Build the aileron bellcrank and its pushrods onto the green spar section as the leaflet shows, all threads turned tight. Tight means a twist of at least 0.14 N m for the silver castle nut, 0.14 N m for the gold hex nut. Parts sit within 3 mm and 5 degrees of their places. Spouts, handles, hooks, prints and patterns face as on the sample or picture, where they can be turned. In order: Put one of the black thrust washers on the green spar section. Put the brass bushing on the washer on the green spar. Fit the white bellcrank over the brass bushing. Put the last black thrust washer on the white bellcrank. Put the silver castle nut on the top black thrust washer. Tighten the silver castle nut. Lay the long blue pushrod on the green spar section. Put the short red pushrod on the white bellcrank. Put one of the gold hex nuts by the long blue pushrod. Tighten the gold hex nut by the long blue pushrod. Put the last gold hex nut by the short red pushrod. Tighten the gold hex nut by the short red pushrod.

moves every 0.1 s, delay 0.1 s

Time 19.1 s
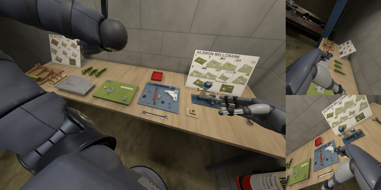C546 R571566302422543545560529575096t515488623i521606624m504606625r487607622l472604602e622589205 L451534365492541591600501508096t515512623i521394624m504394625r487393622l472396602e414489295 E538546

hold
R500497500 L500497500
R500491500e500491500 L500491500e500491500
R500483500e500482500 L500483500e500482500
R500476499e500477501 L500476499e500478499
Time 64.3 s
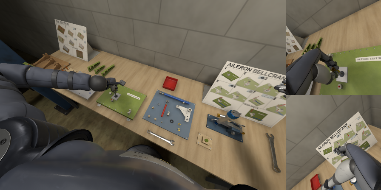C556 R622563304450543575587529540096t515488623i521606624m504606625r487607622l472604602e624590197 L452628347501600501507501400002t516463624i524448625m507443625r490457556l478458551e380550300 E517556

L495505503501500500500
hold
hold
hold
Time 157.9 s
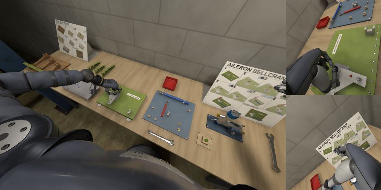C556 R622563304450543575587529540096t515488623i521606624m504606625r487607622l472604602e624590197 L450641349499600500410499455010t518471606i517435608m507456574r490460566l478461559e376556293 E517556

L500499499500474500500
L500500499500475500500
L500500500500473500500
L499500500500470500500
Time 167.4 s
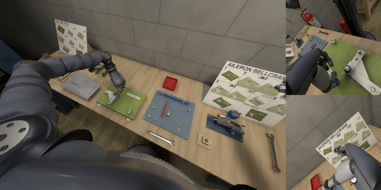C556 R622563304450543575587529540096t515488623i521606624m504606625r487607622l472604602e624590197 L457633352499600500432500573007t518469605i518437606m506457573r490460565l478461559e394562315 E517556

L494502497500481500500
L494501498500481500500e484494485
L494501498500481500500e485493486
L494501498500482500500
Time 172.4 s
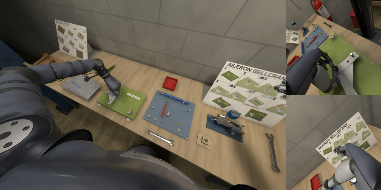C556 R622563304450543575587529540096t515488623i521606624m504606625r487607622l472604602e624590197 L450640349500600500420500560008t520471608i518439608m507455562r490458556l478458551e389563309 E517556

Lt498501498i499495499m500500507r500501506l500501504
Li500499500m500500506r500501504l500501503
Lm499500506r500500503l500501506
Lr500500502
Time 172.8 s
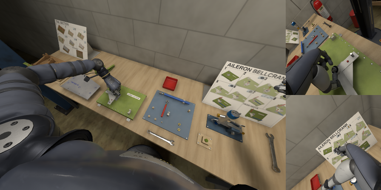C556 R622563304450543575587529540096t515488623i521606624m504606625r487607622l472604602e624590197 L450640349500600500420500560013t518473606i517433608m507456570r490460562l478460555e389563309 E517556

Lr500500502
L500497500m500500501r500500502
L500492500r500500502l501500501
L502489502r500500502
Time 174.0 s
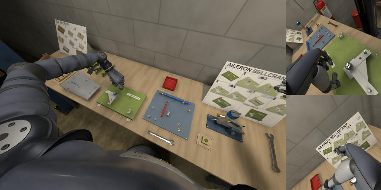C556 R622563304450543575587529540096t515488623i521606624m504606625r487607622l472604602e624590197 L456633357500600500420500560013t518473606i517433608m506456574r490460566l479461560e395563315 E517556

hold
hold
L508500499500496500500t500501500i500499500
L517500498500491500500e502496503
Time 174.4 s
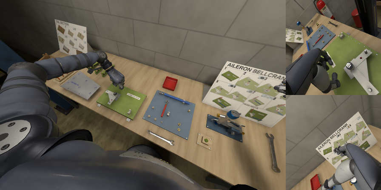C556 R622563304450543575587529540096t515488623i521606624m504606625r487607622l472604602e624590197 L458633357500600500419500558013t518473606i517433608m506456574r490460566l479461560e395563315 E517556

L527500497500486500500e502496503
L536500496500482500500
L544500494500478500500
L549500494500475500500
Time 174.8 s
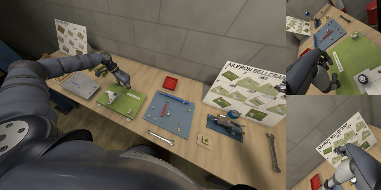C556 R622563304450543575587529540096t515488623i521606624m504606625r487607622l472604602e624590197 L472632355500600500406500535014t518474606i517432608m506456574r490460566l479461560e396561316 E517556

L551501494500474500500
L551502494500474499500e517496513
L549503495500475499500
L548503495501475500500
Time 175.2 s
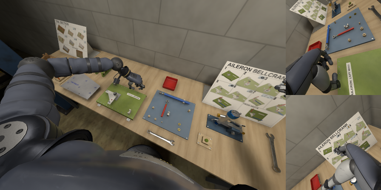C556 R622563304450543575587529540096t515488623i521606624m504606625r487607622l472604602e624590197 L494634353500600499400500498014t518474606i517432608m506456574r490460566l479461560e403560322 E517556

L547504494501476500500e527504515
L547504494500476500500e528520511
L547505494500475500500e532529509
L549506495500474499500e539529509
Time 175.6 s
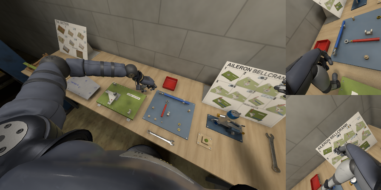C556 R622563304450543575587529540096t515488623i521606624m504606625r487607622l472604602e624590197 L514636350499600499407499464014t518474606i517432608m506456574r490460566l479461560e416567327 E517556

L551506495501473499500e547527509
L551507495501472500500e553526506
L551508495501472500500e558525502
L550509495500473500500e562523498
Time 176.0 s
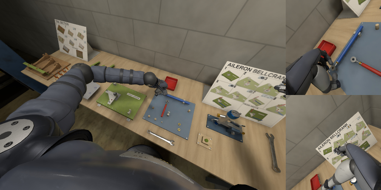C556 R622563304450543575587529540096t515488623i521606624m504606625r487607622l472604602e624590197 L537639348500600500428500430014t518474606i517432608m506456574r490460566l479461560e438578330 E517556

L546510495500475500500e561519494
L541509495500478500500
L532507496501482501500
L522505497501487501500
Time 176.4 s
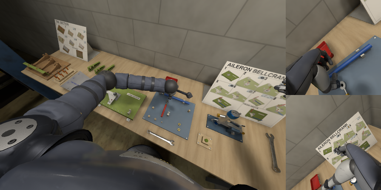C556 R622563304450543575587529540096t515488623i521606624m504606625r487607622l472604602e624590197 L554642346500600500454500411014t518474606i517432608m506456574r490460566l479461560e462584327 E517556

L512503499500493500500
hold
hold
hold
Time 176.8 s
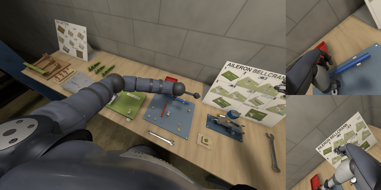C556 R622563304450543575587529540096t515488623i521606624m504606625r487607622l472604602e624590197 L558643346500600499460500408014t518474606i517432608m506456574r490460566l479461560e467585325 E517556

L500501500
L500505500
L499510500
L499514500
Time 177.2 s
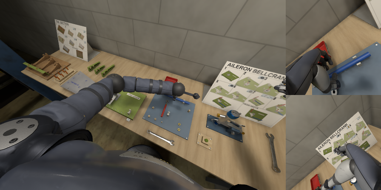C556 R622563304450543575587529540096t515488623i521606624m504606625r487607622l472604602e624590197 L557645346500600500460500408014t518474606i517432608m506456574r490460566l479461560e466586325 E517556

L499514500501500500500
L499513500
L500511500
L500507500
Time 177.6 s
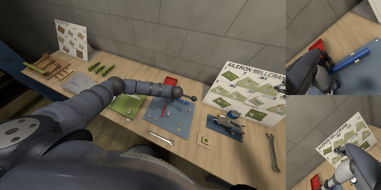C556 R622563304450543575587529540096t515488623i521606624m504606625r487607622l472604602e624590197 L557651346500600500460500408014t518474606i517432608m506456574r490460566l479461560e467589323 E517556

hold
hold
Lt500496500i500504500
Lt500495500i500505500
Li500505500
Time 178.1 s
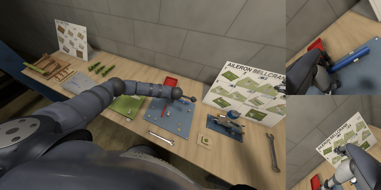C556 R622563304450543575587529540096t515488623i521606624m504606625r487607622l472604602e624590197 L557651346500600500460500408012t518472606i517434608m506456574r490460566l479461560e467589323 E517556

Li501505500
Li501505500
Lt500499500i501505500
Lt500498500i500505500
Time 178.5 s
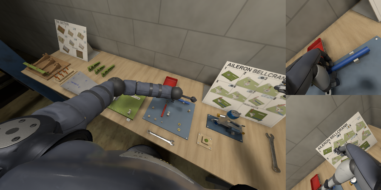C556 R622563304450543575587529540096t515488623i521606624m504606625r487607622l472604602e624590197 L557651346500600500460500408005t518469606i518440608m506456574r490460566l479461560e467589323 E517556

Lt500497500i500505500
Lt500501500i500501499
Lt500498499i500503498m500500499l500500499
Lt501496497i501505496m500500497r500500497l500500497
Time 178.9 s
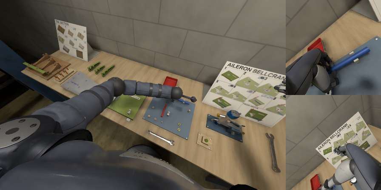C556 R622563304450543575587529540096t515488623i521606624m504606625r487607622l472604602e624590197 L557651346500600500460501408004t517468607i518442608m506456574r490460566l479461560e467589323 E517556

Lt501494497l501500497
Li501505497m500500497r500500497
Lt500495498i501506497m500500497r500500497l501499497
Lm500500497
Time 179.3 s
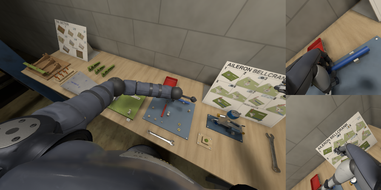C556 R622563304450543575587529540096t515488623i521606624m504606625r487607622l472604602e624590197 L557651346500600500460500408002t518466606i518443607m506456571r490460563l479461557e467589323 E517556

Lm500500497r500500497
Lm500500497r500500497l500500498
L500499500
L500494500m500500497r500499498l500500498e501494503
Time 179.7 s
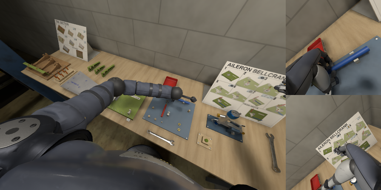C556 R622563304450543575587529540096t515488623i521606624m504606625r487607622l472604602e624590197 L557651346500600500460500408002t518466606i518443608m506456567r490460559l479460553e467589323 E517556

L499488499
L498485499m500500497r499499499l500499499
L495483499
L487482497m500499498r500499499l500499499
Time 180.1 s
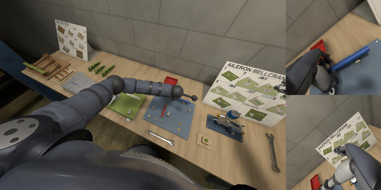C556 R622563304450543575587529540096t515488623i521606624m504606625r487607622l472604602e624590197 L556646346500600501460501408002t518466606i518443608m506456564r490459557l479460552e465587325 E517556

L478483494
L467485491
L458486489r499499499l500499499e460493508
L453490488500500500500
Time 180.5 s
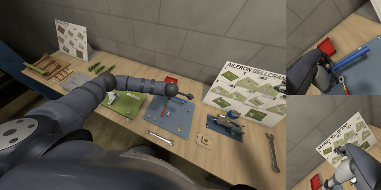C556 R622563304450543575587529540096t515488623i521606624m504606625r487607622l472604602e624590197 L543639342501600501460501408002t518466606i518443608m506455563r490458557l478459551e452584328 E517556

L452493487
L450497486500500500500
L449498486e451495494
L448499486501500500500e450492492
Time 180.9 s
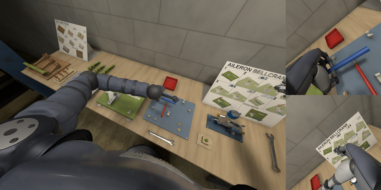C556 R622563304450543575587529540096t515488623i521606624m504606625r487607622l472604602e624590197 L522637337501600501460502408002t518466606i518443608m506455563r490458556l478458551e431583327 E517556

L448499486
L448499485
L449498486
L452499487
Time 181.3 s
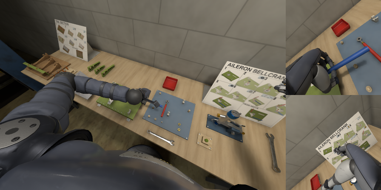C556 R622563304450543575587529540096t515488623i521606624m504606625r487607622l472604602e624590197 L500636330501600502460503408002t518466606i518443608m506455563r490458556l478458551e409579319 E517556

L457499489500500500500e457483478
L462499490
L466499491
L467501490501501500500
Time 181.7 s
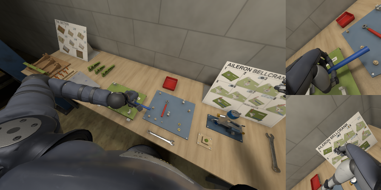C556 R622563304450543575587529540096t515488623i521606624m504606625r487607622l472604602e624590197 L483635326502600503460503408002t518466606i518443608m506455563r490458556l478458551e392573309 E517556

L467503491
L469505491
L473506493
L480507495
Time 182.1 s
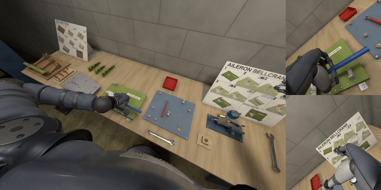C556 R622563304450543575587529540096t515488623i521606624m504606625r487607622l472604602e624590198 L470637322502600504459504409002t518466606i518443608m506455563r490458556l478458551e381567297 E517556

L488507497
L495505498
hold
hold
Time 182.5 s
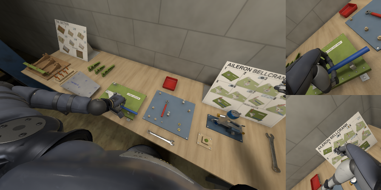C556 R622563304450543575587529540096t515488623i521606624m504606625r487607622l472604602e624590197 L466639321502600504459504409002t518466606i518443608m506455563r490458556l478458551e378565294 E517556

hold
L500501501
L500503501500499500500
L500504501
L500503500
L501502500
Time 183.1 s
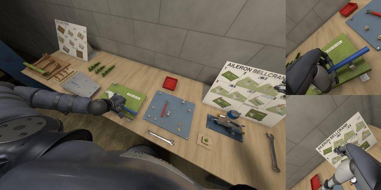C556 R622563304450543575587529540096t515488623i521606624m504606625r487607622l472604602e624590197 L466641321502600504460504408002t518466606i518443608m506455563r490458556l478458551e379566295 E517556

L501501501
hold
L499500501
L498501499
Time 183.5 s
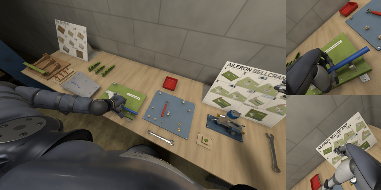C556 R622563304450543575587529540096t515488623i521606624m504606625r487607622l472604602e624590197 L467641322502600504460504408002t518466606i518443608m506455563r490458556l478458551e379567295 E517556

hold
L500500498
L501500498
L502501499
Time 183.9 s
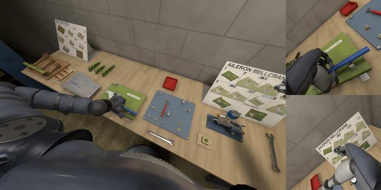C556 R622563304450543575587529540096t515488623i521606624m504606625r487607622l472604602e624590197 L466642321502600504460504408002t518466606i518443608m506455563r490458556l478458551e379567295 E517556

hold
L501501501
L500502501
L499504500
